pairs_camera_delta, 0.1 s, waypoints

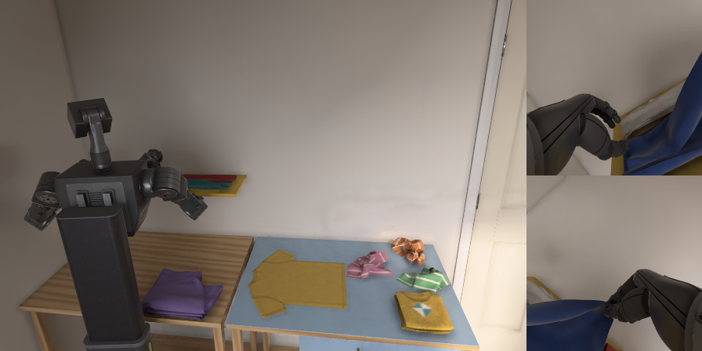R -545 -69 1902, -6 43 90, -1 -90 43, 0, tips 12 34 105, 17 42 105, 3 39 105, -11 38 102, -23 40 92. L -759 -5 1971, 28 61 74, -3 77 -63, 27, tips 13 -19 104, 20 -59 105, 6 -59 105, -8 -34 55, -18 -33 50. Base. Camera 1906, -5 -93 -36

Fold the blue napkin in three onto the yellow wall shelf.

R: position x=-3 y=-5 z=-3 rotation rx=+0.2 ry=+0.4 rz=-0.5 thumb thumb_x=+2 thumb_y=+18 thumb_z=-7 index index_x=+0 index_y=-10 index_z=-4 middle middle_x=+1 middle_y=-4 middle_z=-2 ring ring_x=+0 ring_y=+0 ring_z=+0 little little_x=+1 little_y=+0 little_z=+0 | L: position x=+4 y=-1 z=-1 rotation rx=-0.2 ry=+0.3 rz=+0.3 thumb thumb_x=+0 thumb_y=+1 thumb_z=+0 index index_x=+0 index_y=-1 index_z=-1 ring ring_x=+0 ring_y=+0 ring_z=-1 little little_x=+1 little_y=+0 little_z=-1
